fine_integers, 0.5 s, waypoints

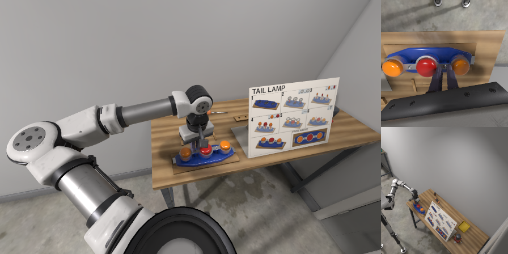R 566 -85 90, 0 1 -100, -26 97 1, 12. Base. Camera 250 -13 534, 69 -11 -71, -16 -99 0
56602,-8486,8956,-4095,31103,161,1176,0,0,0

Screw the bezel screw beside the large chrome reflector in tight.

56512,-8336,8933,-19947,24186,38,1176,18,27,-2
